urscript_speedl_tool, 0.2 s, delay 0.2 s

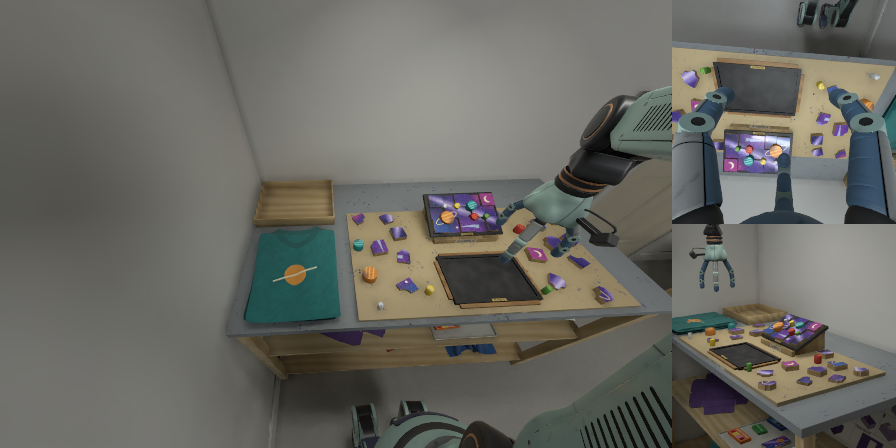R 409 390 307, 0 100 0, -92 0 39, 117, tips 0 -69 150, 56 33 151, -56 33 151. Base. Camera 678, 0 74 68, 100 0 0

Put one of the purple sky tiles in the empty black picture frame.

speedl(in_tool([0.035, 0.082, 0.107, 0.01, 0.00, 0.99]), a=5)
rq_move(86)
set_thumb([0.000, 0.045, 0.000])
set_index([-0.042, -0.026, 0.000])
set_middle([0.042, -0.026, 0.000])
set_base([0.000, 0.000, 0.00])
